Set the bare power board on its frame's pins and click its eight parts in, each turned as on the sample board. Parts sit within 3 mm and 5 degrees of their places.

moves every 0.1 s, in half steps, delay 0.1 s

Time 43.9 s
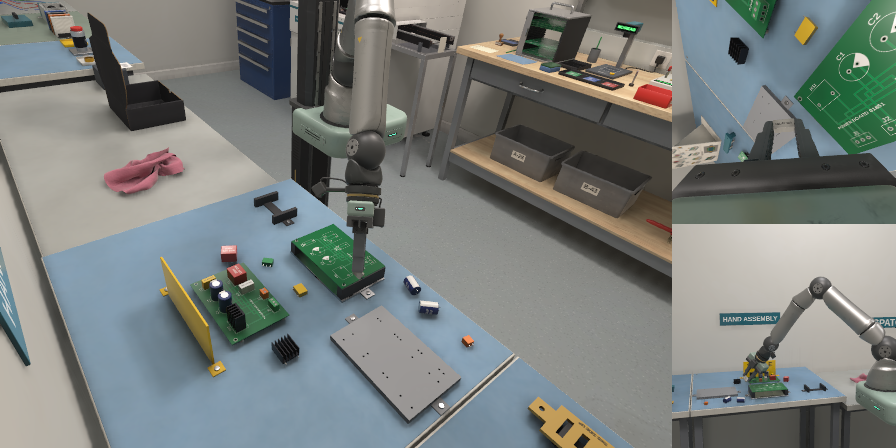C537 R521640400500580440513559579028e520526496

R488498543490418537500
R490500545486420537500
R490500545480420537500
R490502543478422539500e504492508
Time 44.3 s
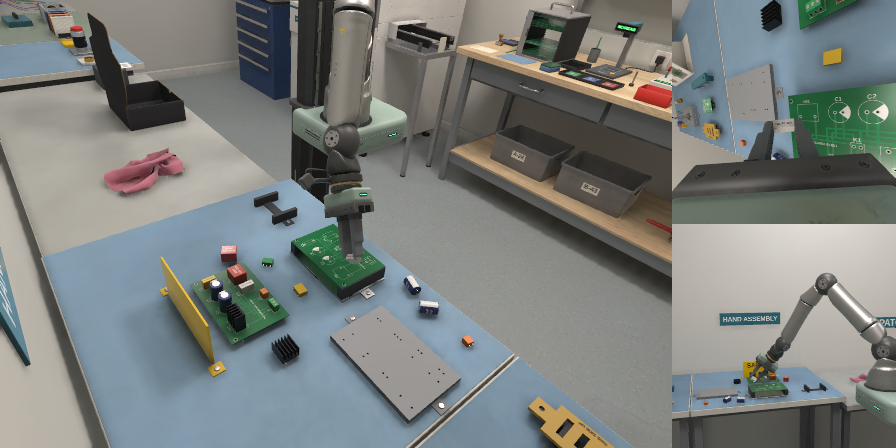C537 R519639409516577439449560562028e512521500

R488502543474422539500
R488502543472424538500
R490504543468424538500
R490508543464426538500
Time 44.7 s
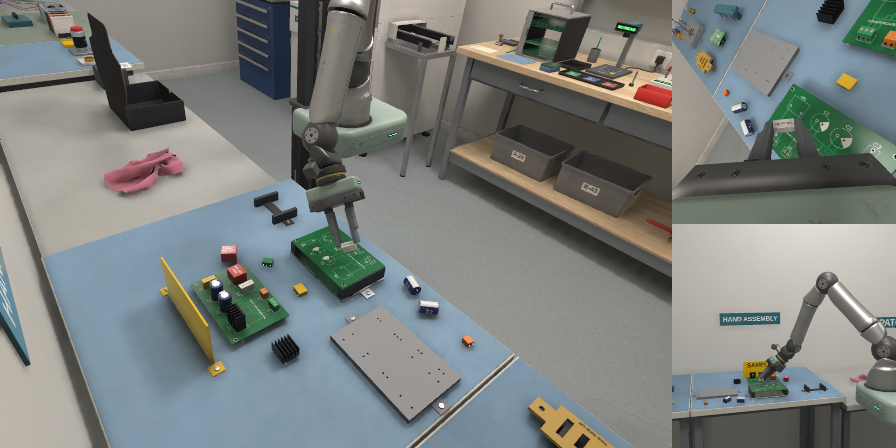C537 R516639419532572439411545508028e512520501

R488512543462428538500
R490516541460432536500
R492520531467448528500
R495522520479468517500
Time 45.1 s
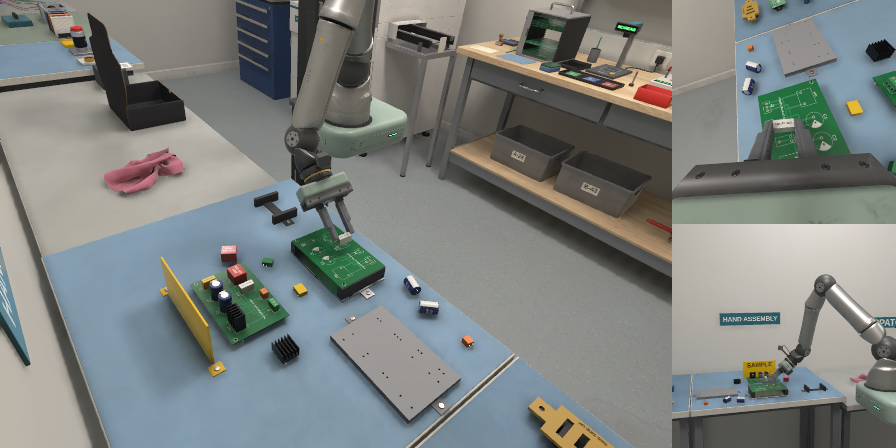C537 R514642430547565440417509445028e511523499

R499516510490484509500
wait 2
R500500500500500500500
hold
R500502498498500502500
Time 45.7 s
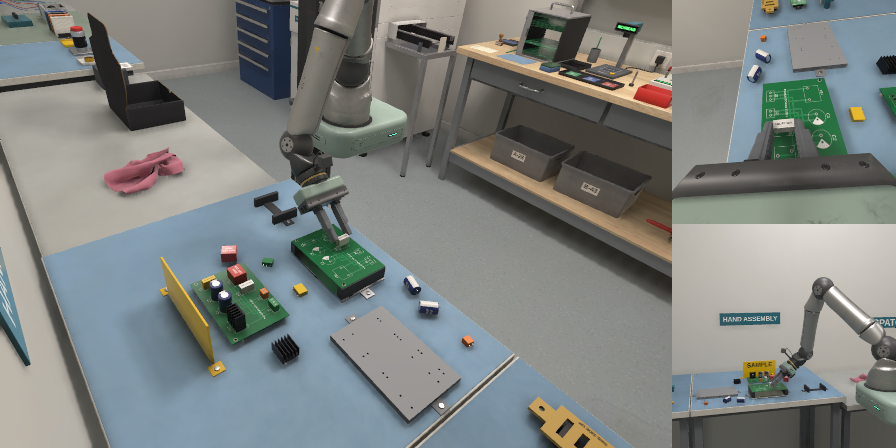C537 R514645432550564441423501436028e510526496

R500506498
R500508500
R500506500
hold
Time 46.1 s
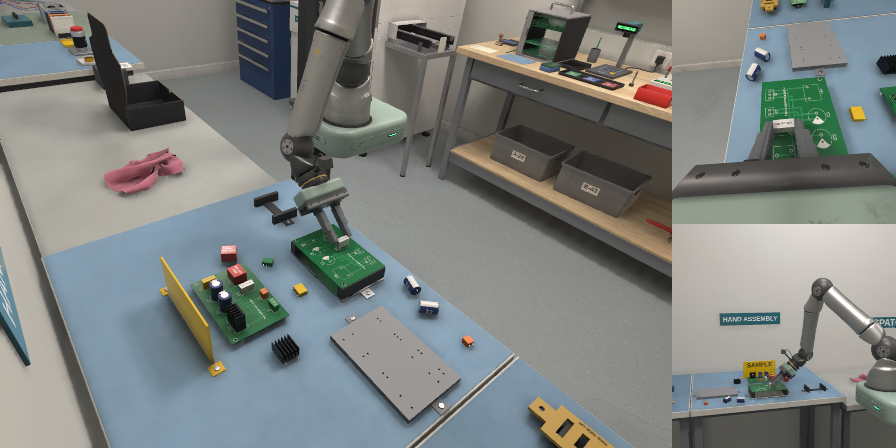C537 R514646431549564441423500436028e510527495

hold
R500506500
R500510500
hold
hold
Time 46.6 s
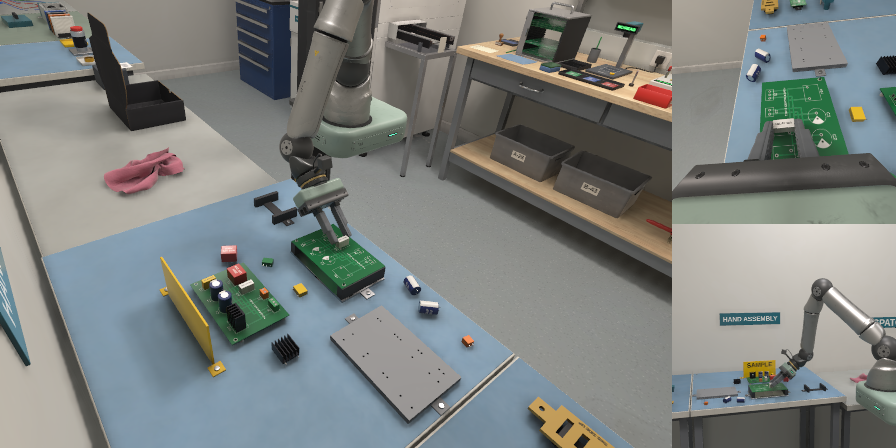C537 R514646431550563440423500436028e510527495

R502506498
R504504498
R504502498
R502502500
R500502502
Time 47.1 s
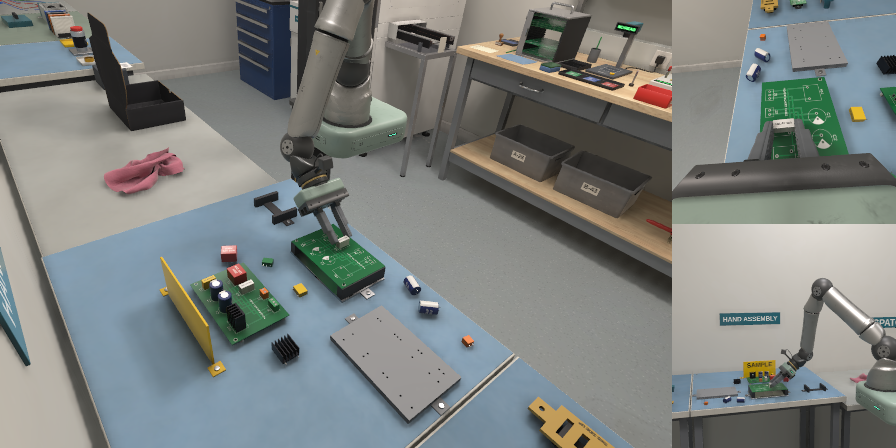C537 R514646431549564441423500436028e510527495

R500502504
R498502502
R496502500
R496502498
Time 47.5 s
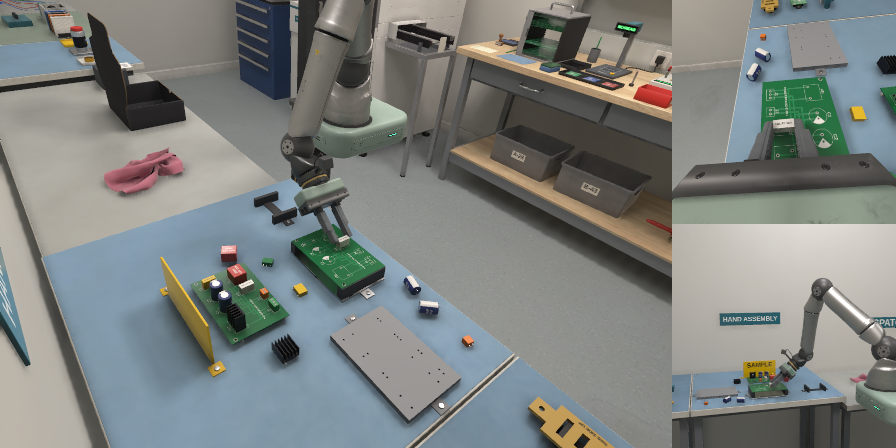C537 R514646432549564441423500436028e510527495

R498502496
hold
R502504496
R502506498
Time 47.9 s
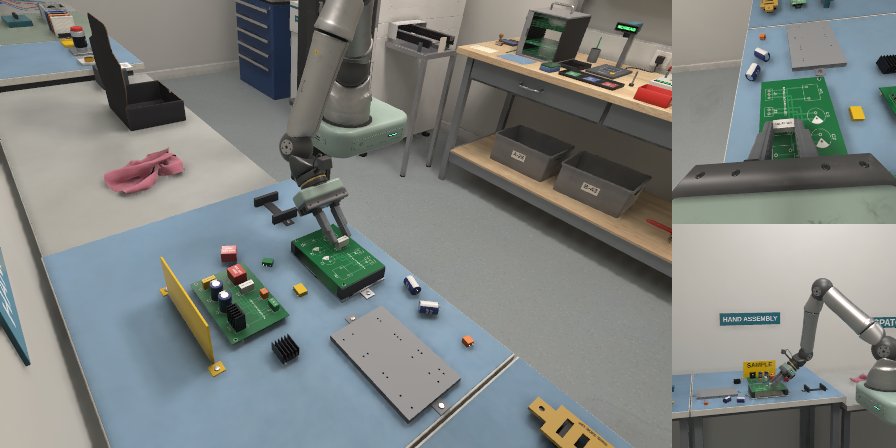C537 R513646431549564441423500436028e510527495

R502510500
R502510502
hold
hold
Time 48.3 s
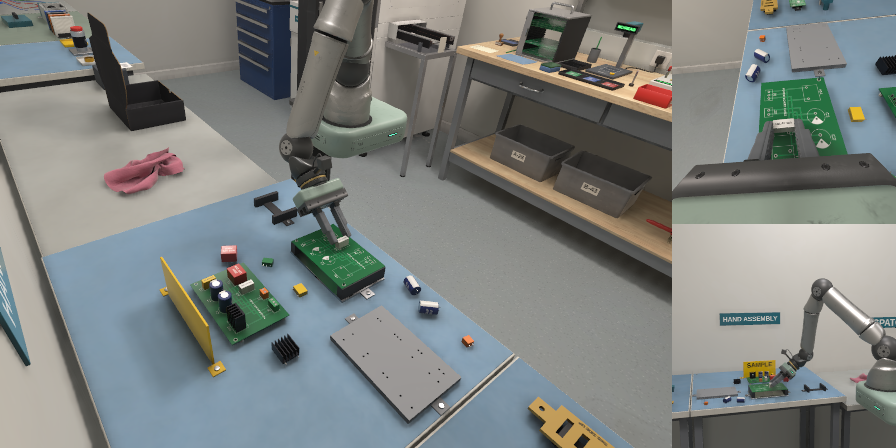C537 R513646431550563440423500436028e510527495

R504506500
R506504498
R508502500
hold
R502502504
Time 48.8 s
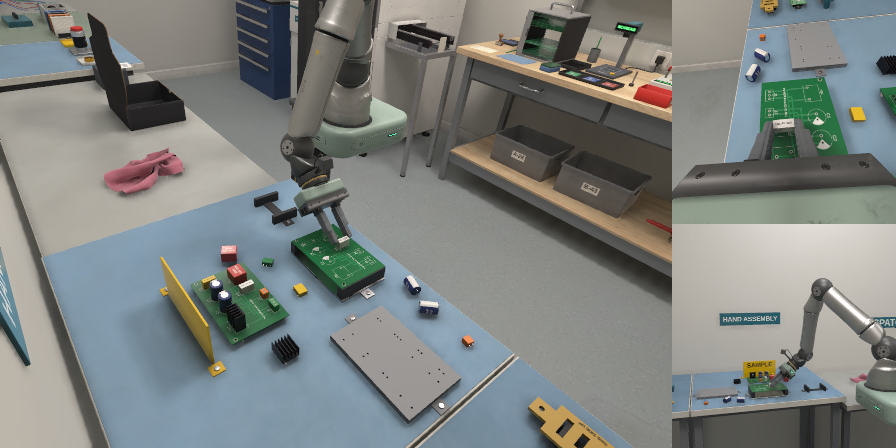C537 R514646431549564441423500436028e510527495

R500502504
R498502504
hold
R496502502
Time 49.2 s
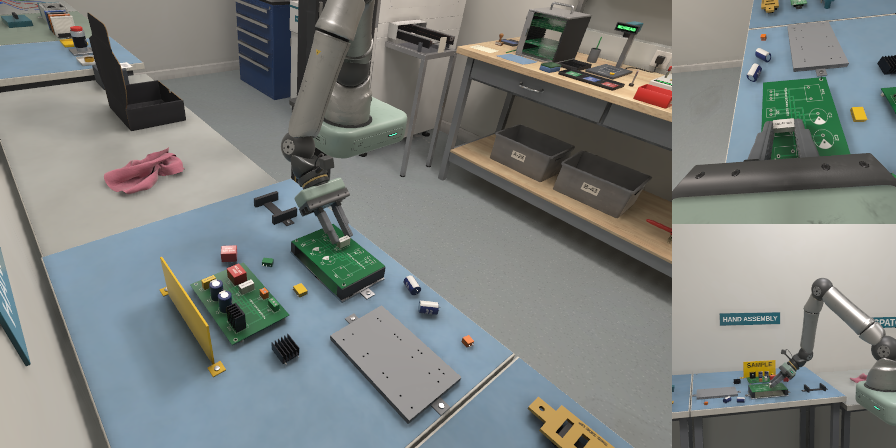C537 R514646432549564441423500436028e510527495

R494504500
R494504498
hold
R492504496
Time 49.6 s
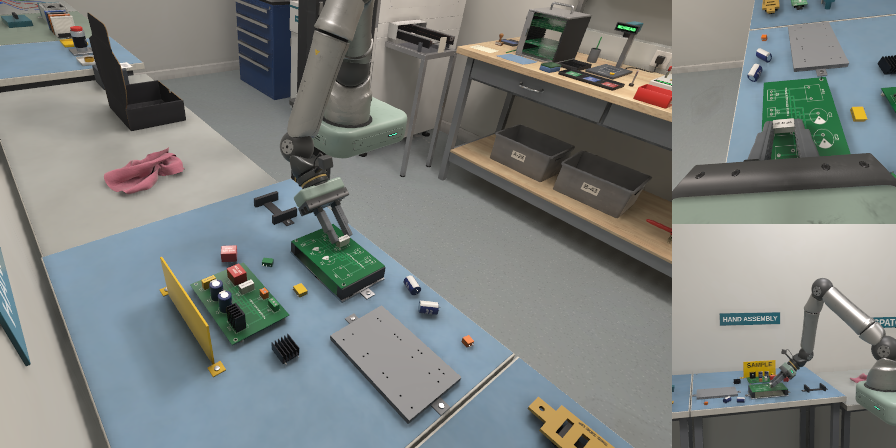C537 R514646432550563441423500436028e510527495

R492504494
R494504492
R496504492
R498504492
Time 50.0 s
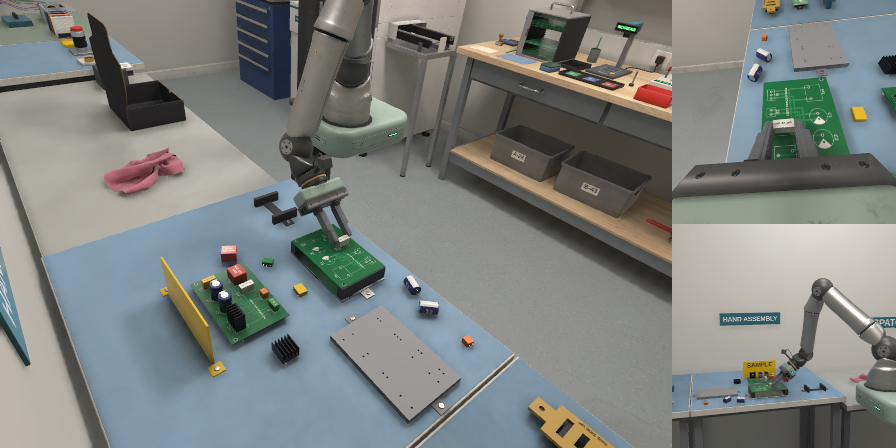C537 R514646432550563441424501435028e510527495

R500506492
R498508494
R498512496
R498514498
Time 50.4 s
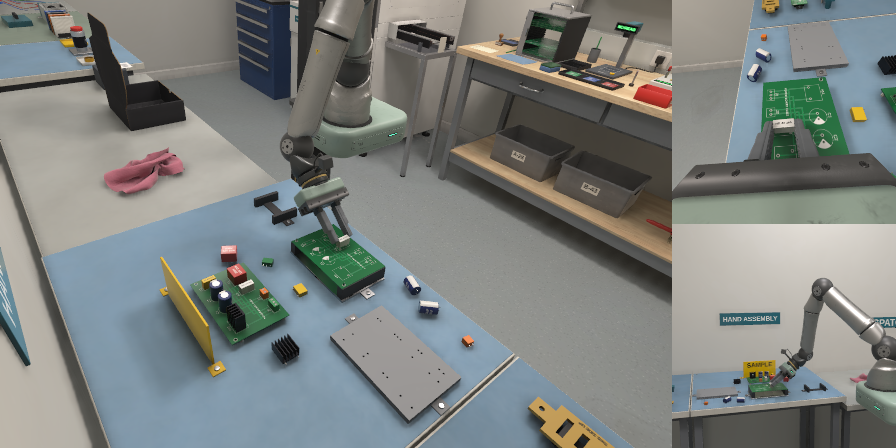C537 R514646432550564441423500436028e510527495

hold
hold
R498510498
R498506498
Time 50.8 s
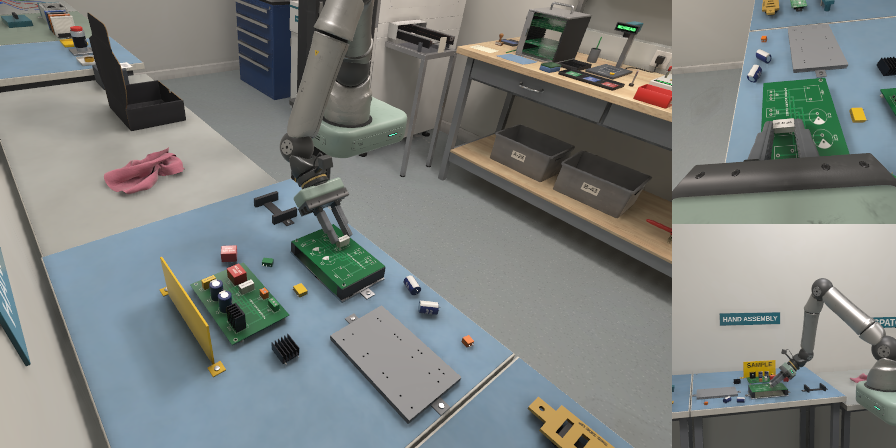C537 R514646432550563440423499436028e510527495

hold
hold
R498510498
R498512498
hold
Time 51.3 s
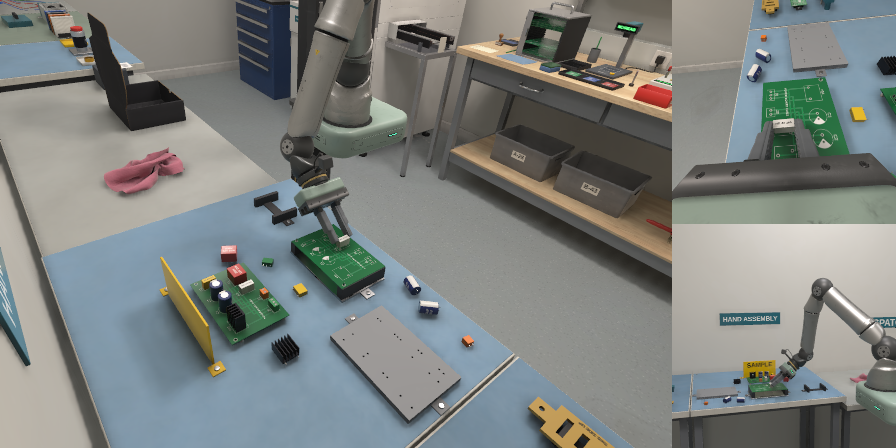C537 R514646432550563440423500436028e510527495

hold
R498502498
R498494498
R498494498
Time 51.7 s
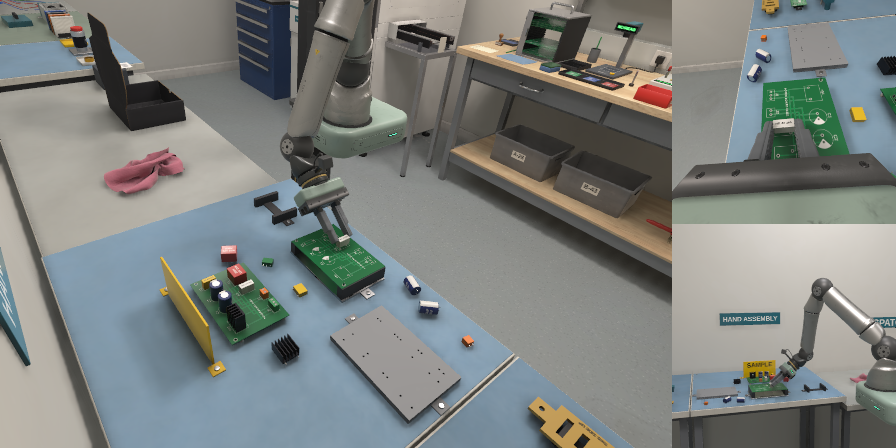C537 R514646432550564441423500436028e510527495

hold
hold
R500500500498500498500
R500504500496500494500
R500506498496500496500
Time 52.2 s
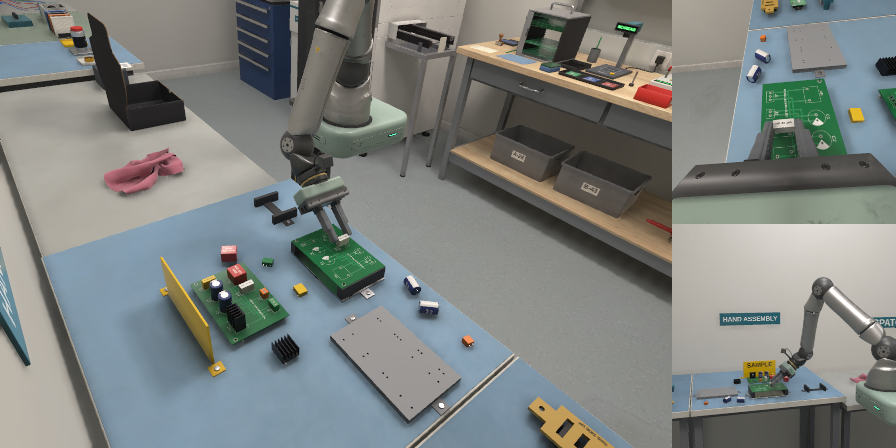C537 R514645431549564441423500436028e510526496

R500506498
hold
hold
hold
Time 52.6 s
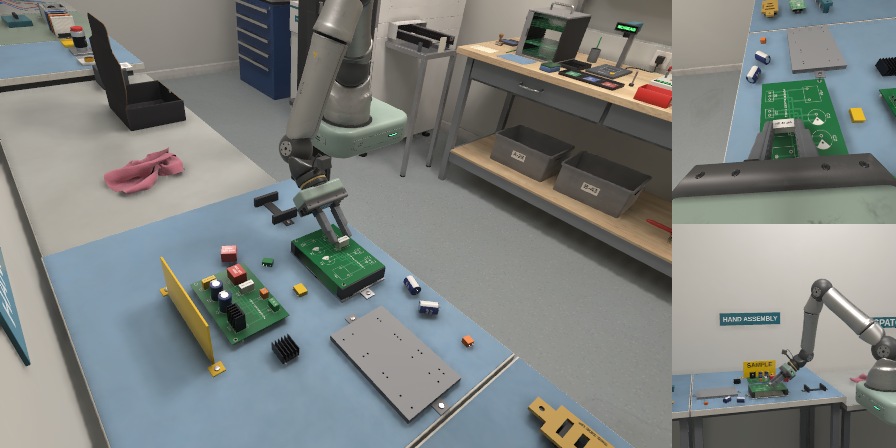C537 R514646431550561439423500436028e509528494

R500506500
R500510500
hold
hold
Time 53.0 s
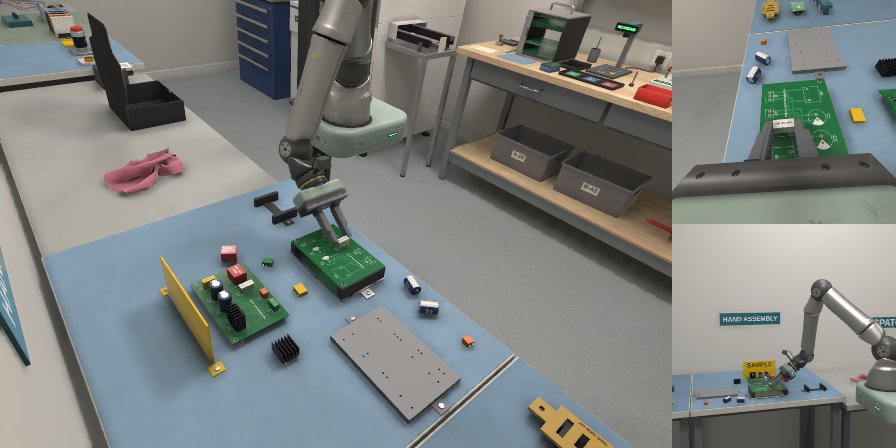C537 R514646431551561439423499436028e509528494

R502506500
R502502498
R504502500
R504502502
R500502504
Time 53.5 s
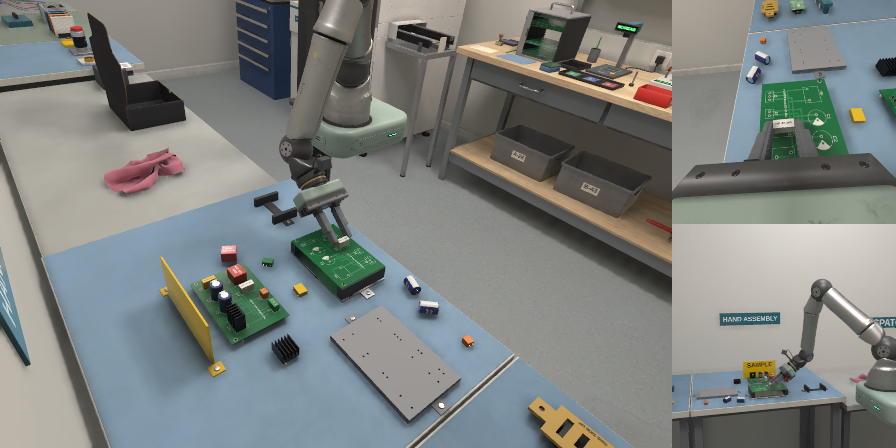C537 R514646431550561439423500436028e510528494

R498502504
R496502502
R496502500
R496502498
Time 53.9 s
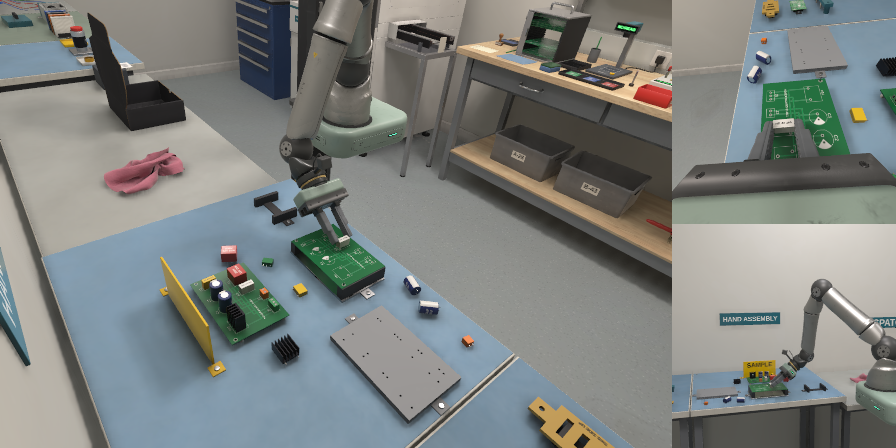C537 R514646432551561439423500436028e509528494

R498502496
hold
R502502496
R502506498
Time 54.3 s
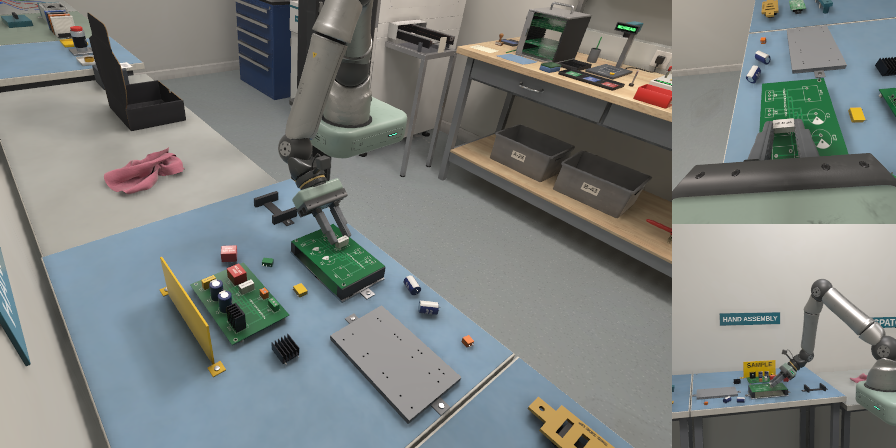C537 R513646431551561439423500436028e509528494

R502508500
R502510502
hold
hold
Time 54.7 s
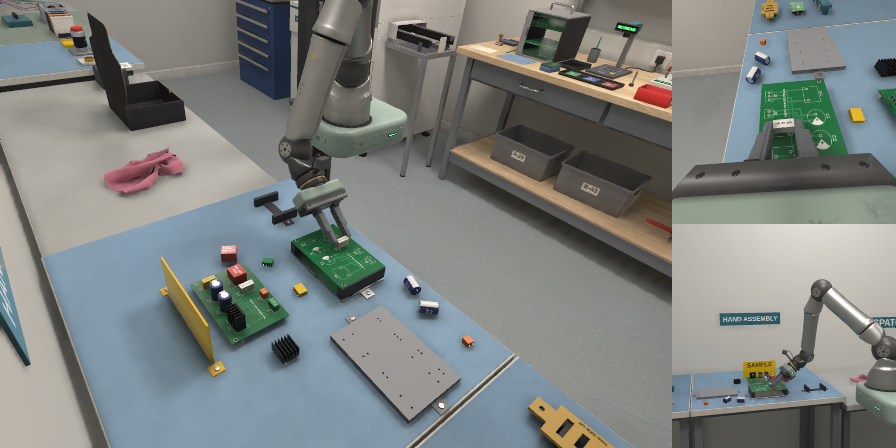C537 R513646431551560438423499436028e509528494

R504506500
R506502498e496496504
R506502500e496498502
R504502502
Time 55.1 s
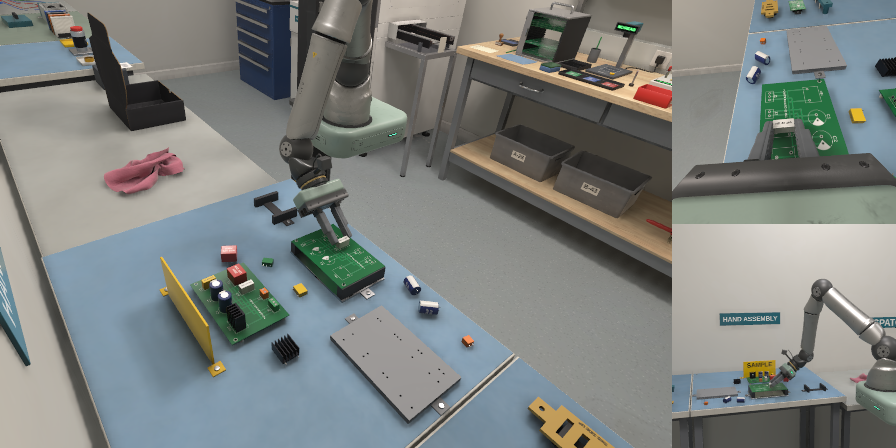C537 R514646431550561439423500436028e509528494

R502502504
R500502504
R498502504
R496502504
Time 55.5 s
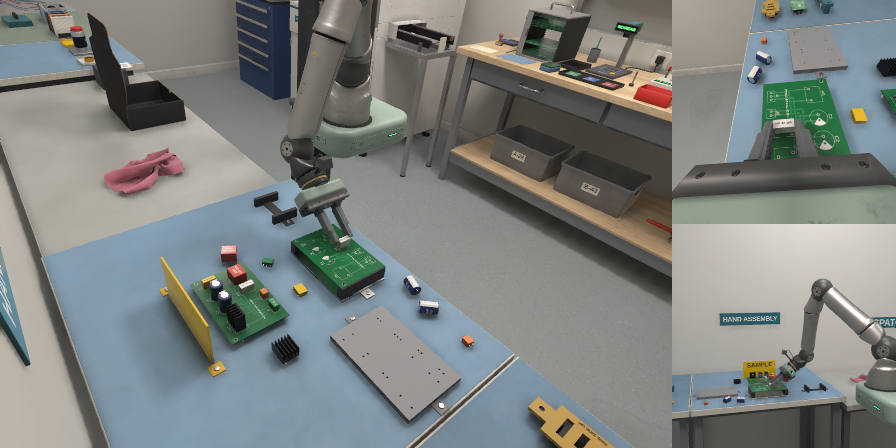C537 R514646431550561439423499436028e509527494

hold
R494502500
R494502498
R492502496
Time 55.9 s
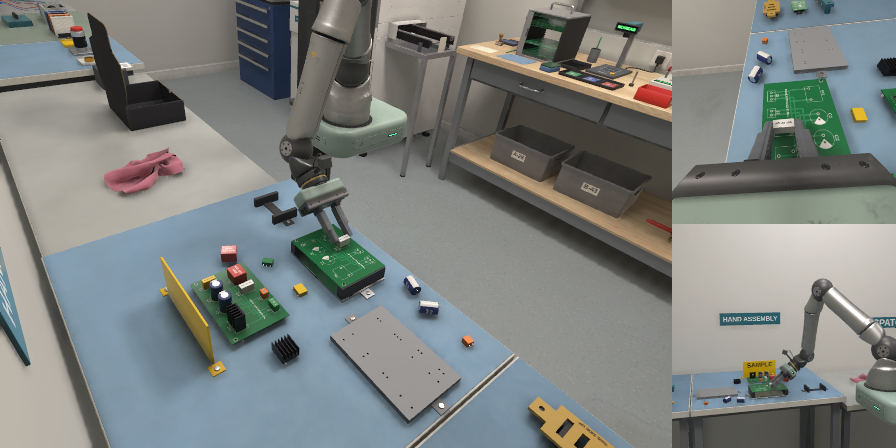C537 R514646432551561439423500436028e508527494

hold
R494504494
hold
R496504492
hold
R498504492
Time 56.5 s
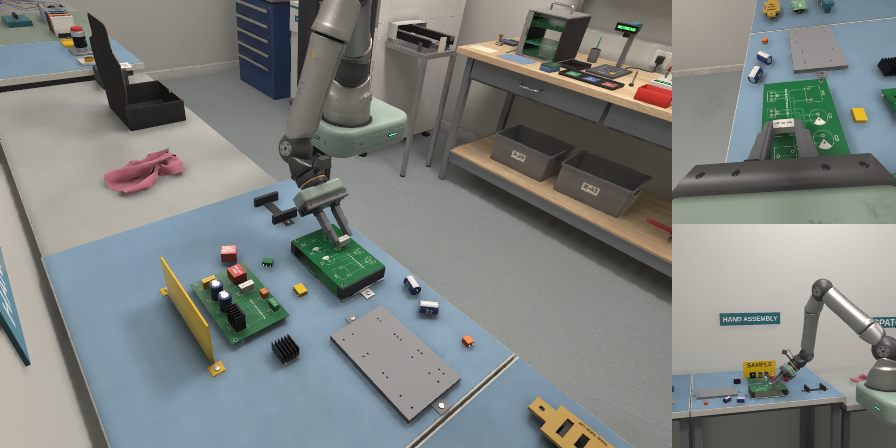C537 R514646432551561440424501436028e508527494

R498506494
R498510496
hold
hold
hold
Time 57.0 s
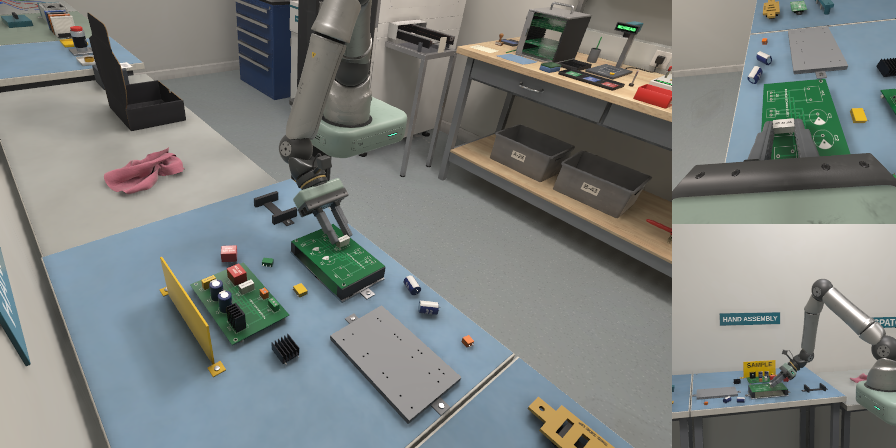C537 R514646432551561439423500436028e508528494

R498506496
R498504496
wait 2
R498506496
R498510496
hold
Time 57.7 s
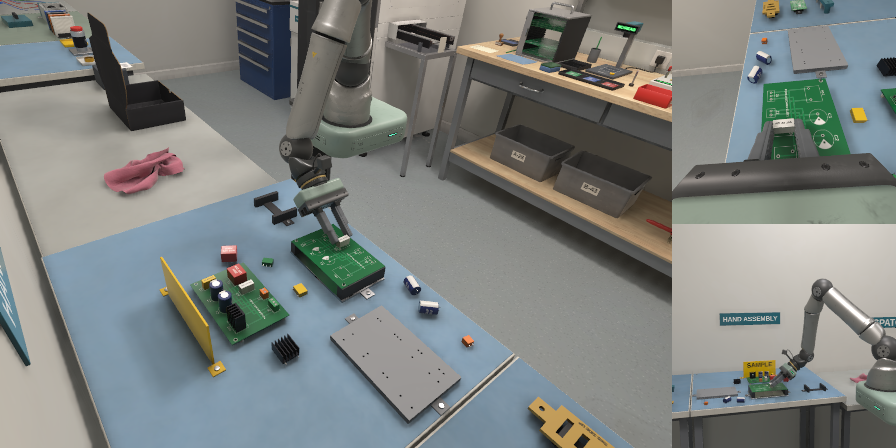C537 R514646432551561439423500436028e508528494

hold
R498500498
R498492498
R498490496
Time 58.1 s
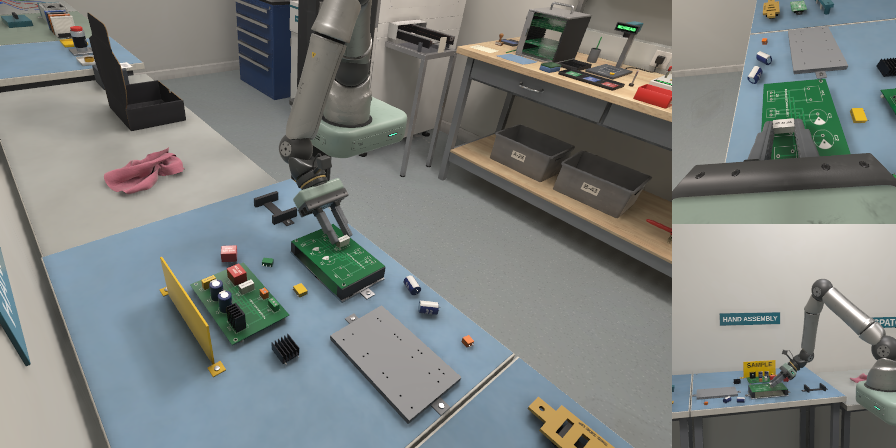C537 R514646432551561439423500436028e508527494

hold
R500498500
hold
hold
R500504500496500496500
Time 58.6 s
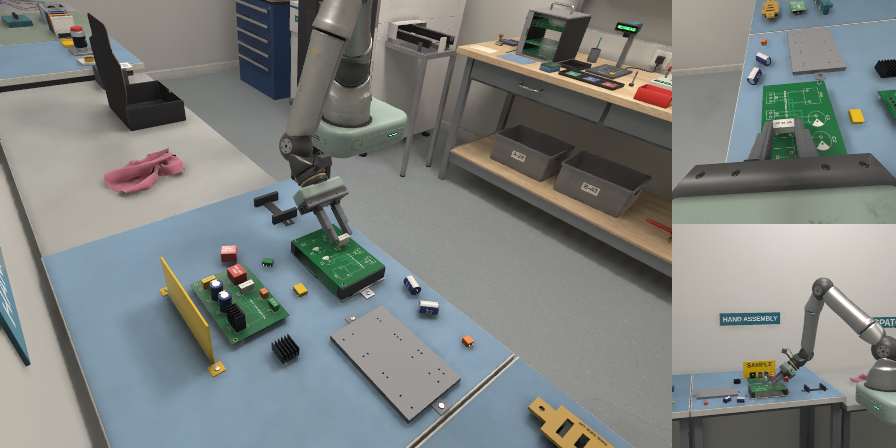C537 R514645431550561439423500436028e509526495

R502506502494500494500
R500506502496500494500
R500506502
hold
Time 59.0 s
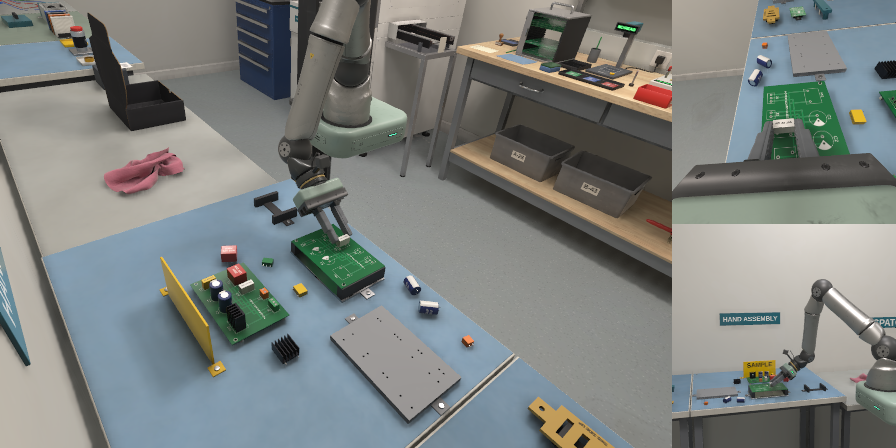C537 R514646432552558437423500436028e507528494

hold
hold
hold
R500506498
R500510498
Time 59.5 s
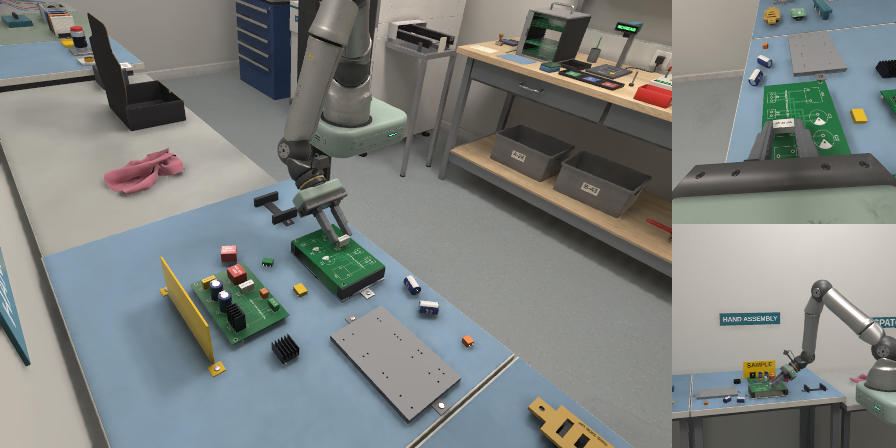C537 R514646432553558437423501436028e507529494

R500512500
hold
hold
hold
R500514498
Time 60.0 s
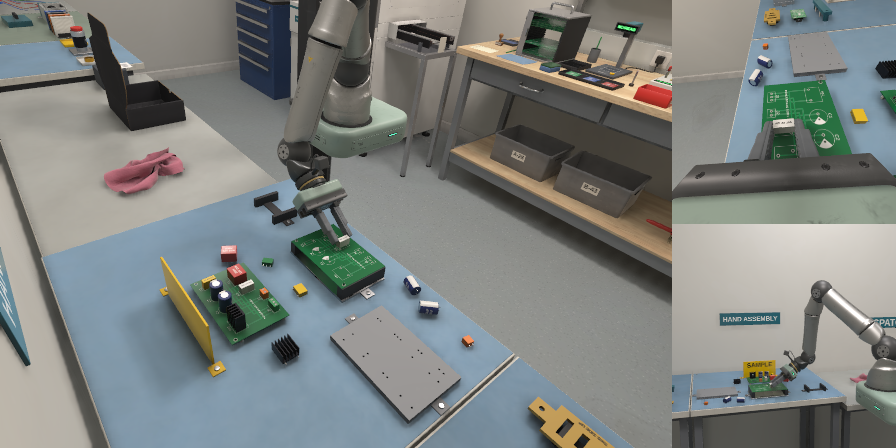C537 R514646432553557437423500436028e507529493

R502520498
R502524496
R504528496
R504528494
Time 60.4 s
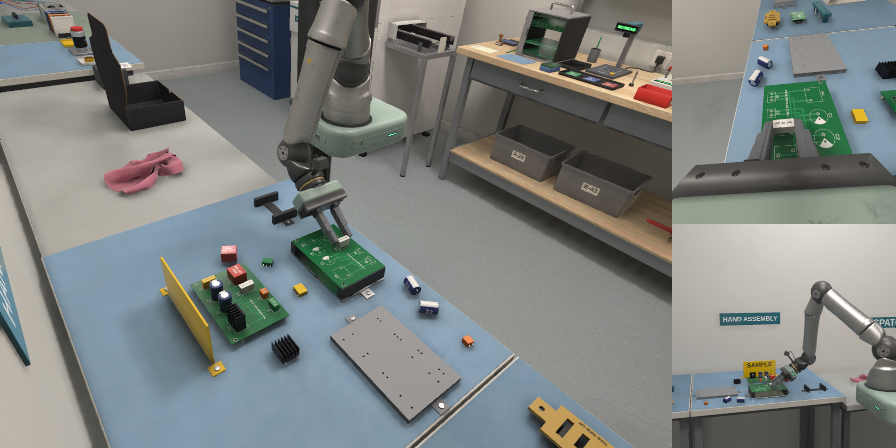C537 R514647432553556436423500436028e507530492

R504530494
hold
hold
hold
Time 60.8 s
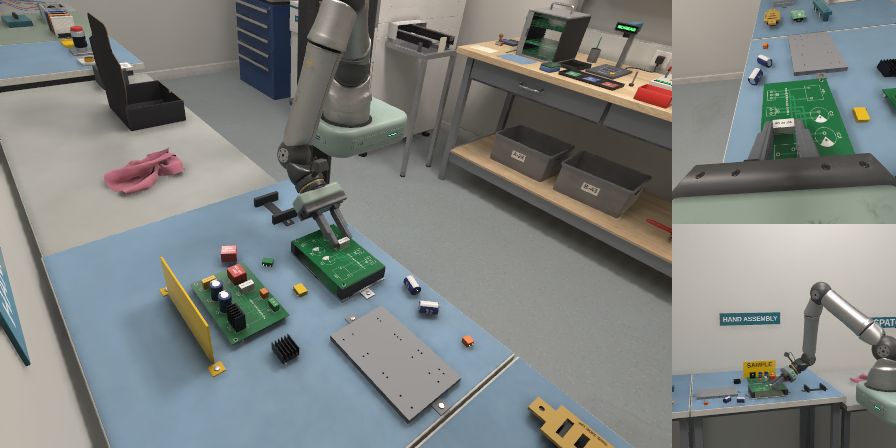C537 R514648432553556436423500436028e506531492

R502512498
R500504500504500504510
R500502500504500504507
hold
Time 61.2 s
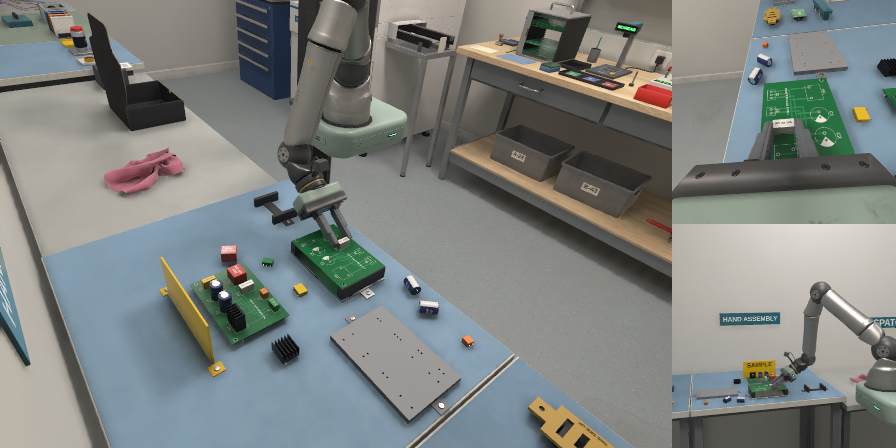C537 R514648432553557437423500436038e507531492

hold
R498498502
R496490504
R492482508
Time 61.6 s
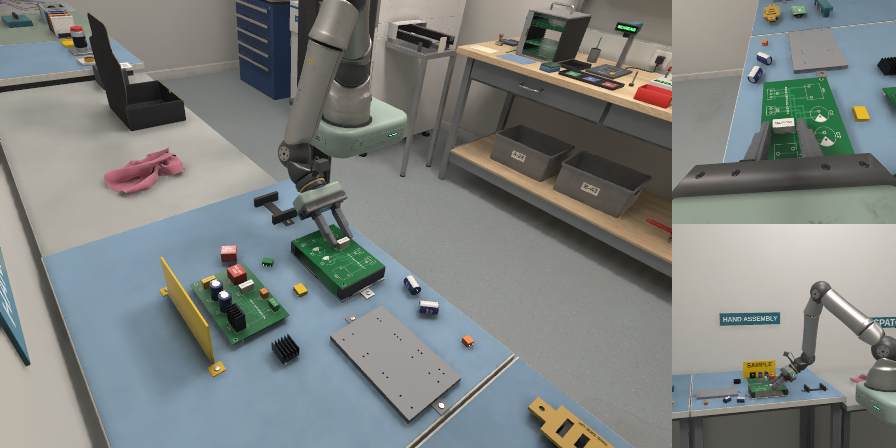C537 R514648432552558438423500436035e507530492

R491476513
R491476511
R494486506
hold
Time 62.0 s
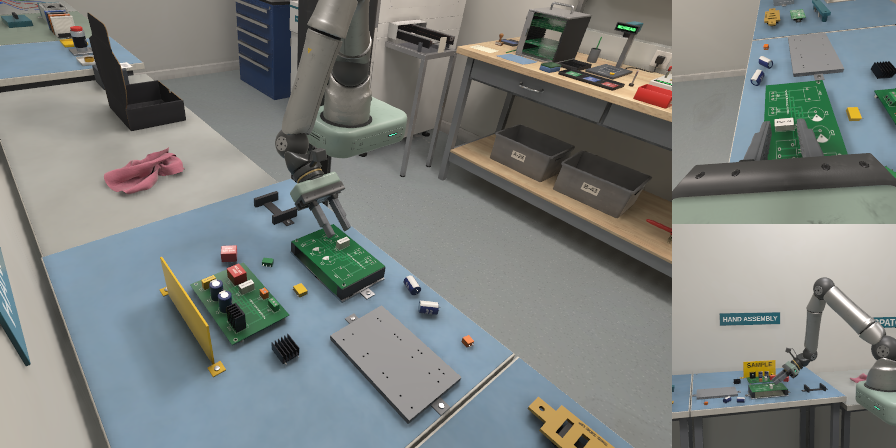C537 R512643434552558437423500436035e507526496

hold
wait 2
R490480509504504498500
R481462513510512491500
R474464507525532477500
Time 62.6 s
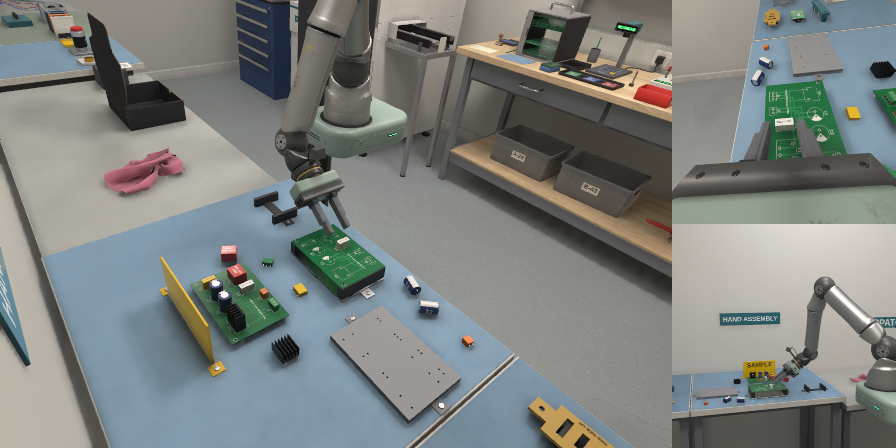C537 R512642435552558438423501436035e506524498

R470480498540552460500
R468490494544564454500
R468496492544566454500
R468500492541568452500
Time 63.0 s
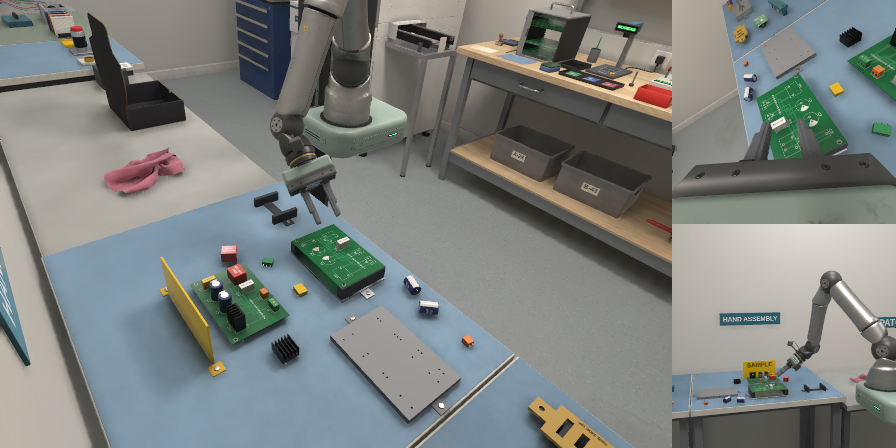C537 R505635435545562436411535472035e505518504

R468502492537568452500
R469502492535568450500
R469504492533570450500
R469506492531572450500
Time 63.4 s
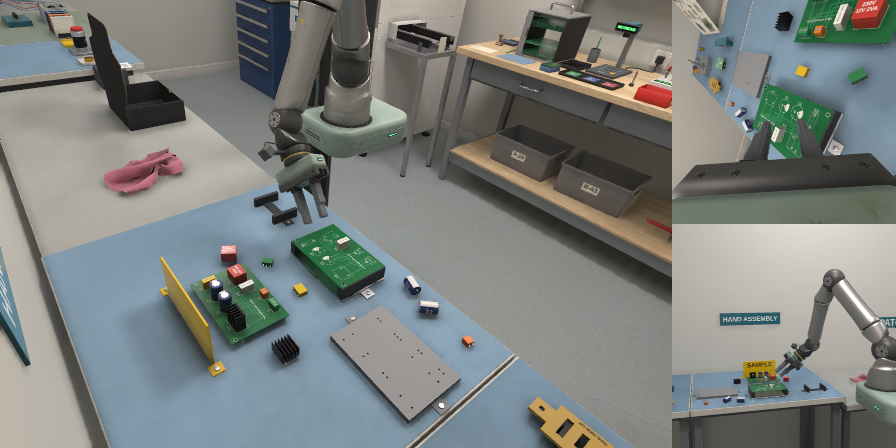C537 R499636434536566434426563523035e502516506

R469508492529572452500
R469508490527572450500
R469510492523574451500
R469512492521576451500
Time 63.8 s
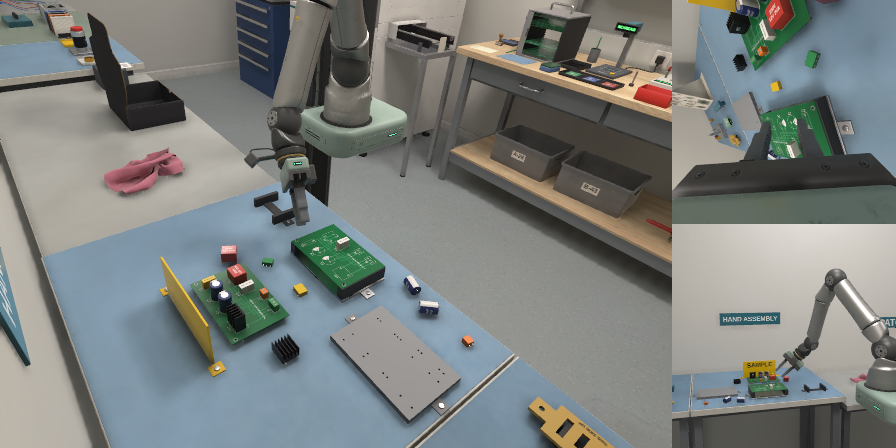C537 R491637431524571434487570570035e499516508

R469512492519576451500
R469514490515576451500
R469516492513576451500
R469520492511576451500
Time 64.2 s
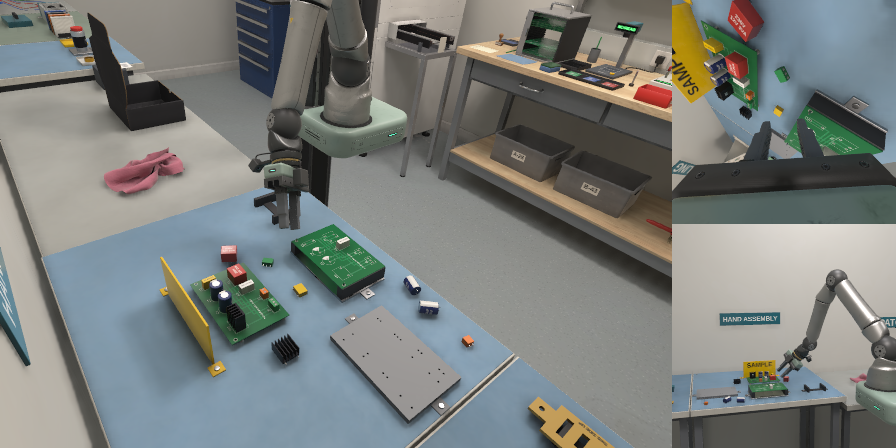C537 R484640429512574434552552567035e496517507

R469522492507576452500
R469526490505578452500
R471532492503576454500
R476540493500560464500
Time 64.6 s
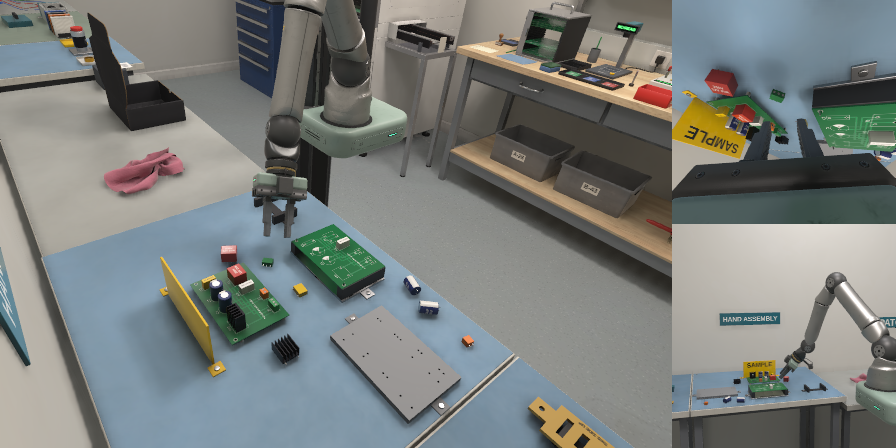C537 R477645427501576435595520524035e491520505

R484542495499540476500
R492526498499522488500
R498508500
hold
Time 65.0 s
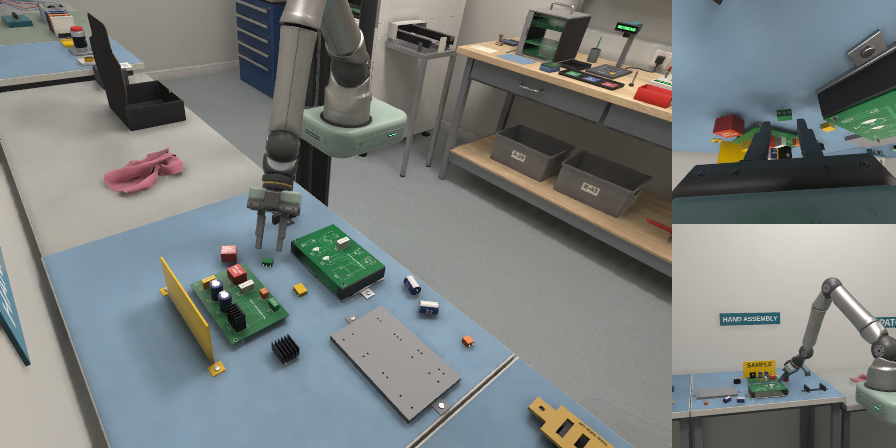C537 R473653426494576436600500491035e490526500

hold
R502512494500498500500
R501522488500496500500
R499524486
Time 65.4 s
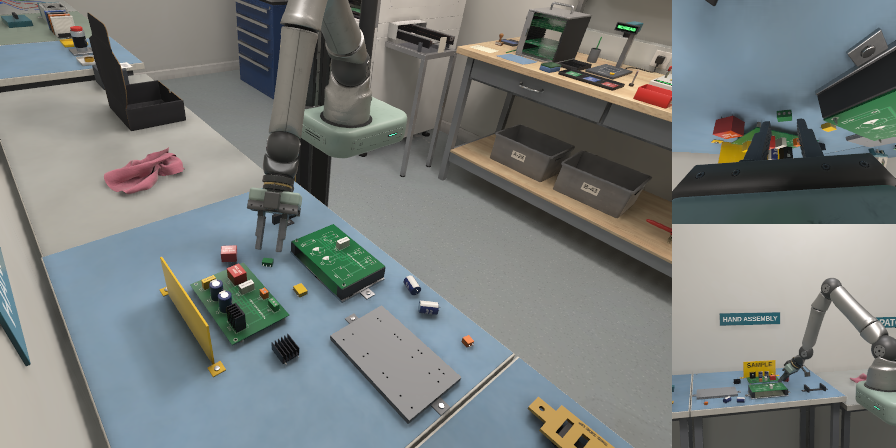C537 R474654426494576436600500491035e490527499

R499518490
R500512492
R500506494
hold
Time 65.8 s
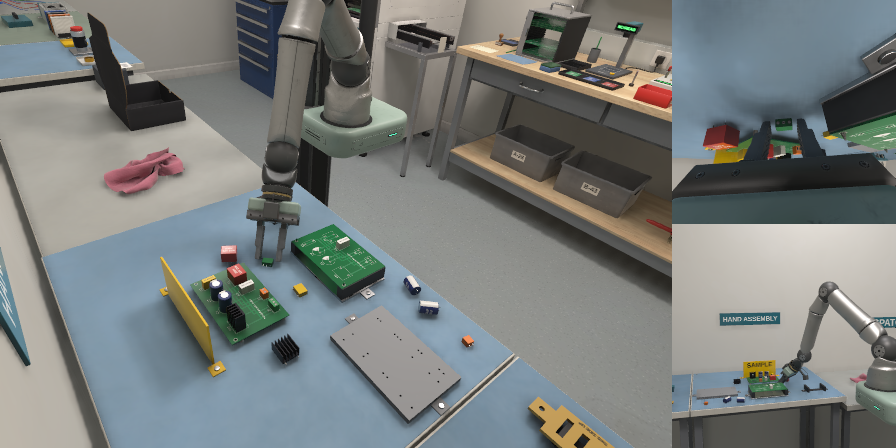C537 R474658423495576436600500492035e489530496

hold
R500500500500500500466
hold
hold
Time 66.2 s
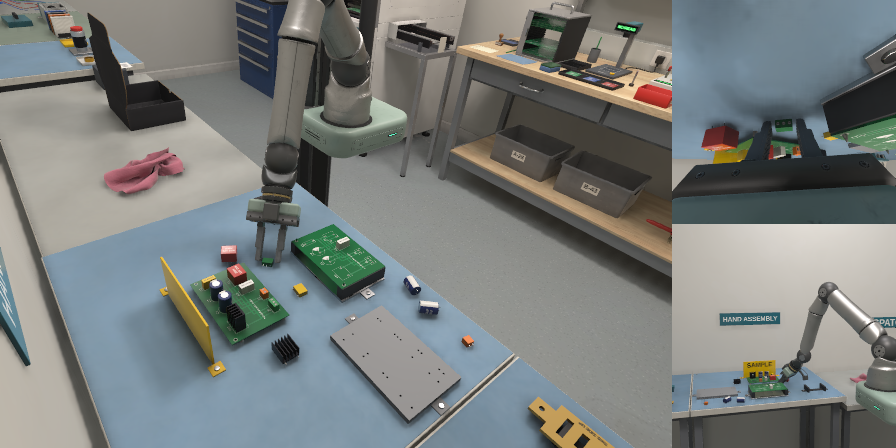C537 R474658423495576436600500492022e489531496

hold
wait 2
R506474502500502500500
R518448501498508496500
R550438499493524486500
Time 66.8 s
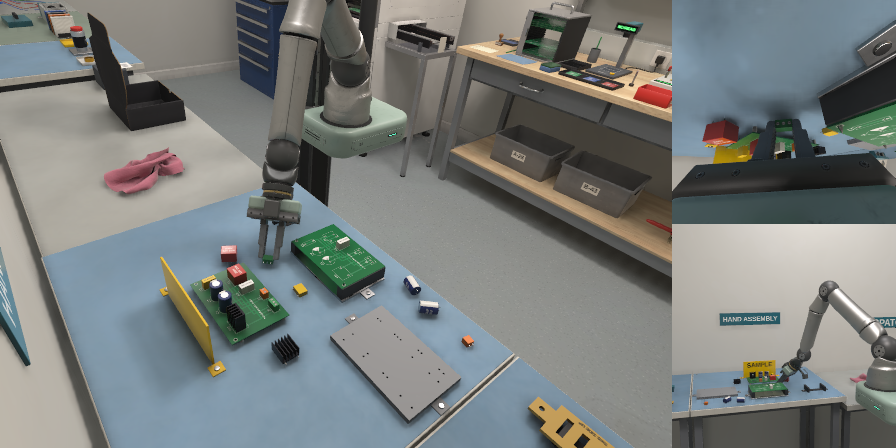C537 R474656423494576436600500491021e490529497

R582442496493538476500
R604452494502542466500
R610466496514540455500
R600482495529532450500
